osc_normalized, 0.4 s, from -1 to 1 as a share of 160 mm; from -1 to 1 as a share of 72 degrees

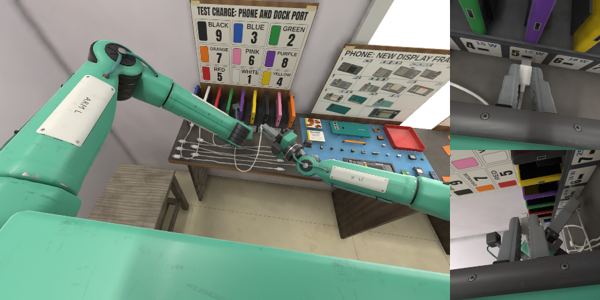R 628 -80 114, 71 71 0, 0 0 -100, 11. L 679 23 30, 70 0 -71, -1 -100 0, 15. Base. Camera 128 9 635, 58 8 -81, 14 -99 0

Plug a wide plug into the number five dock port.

[-0.001, 0.002, 0.000, 0.000, 0.000, 0.000, 1.00, 0.053, 0.002, 0.003, 0.000, 0.000, 0.000, 1.00, 0.000, 0.000, 0.000]
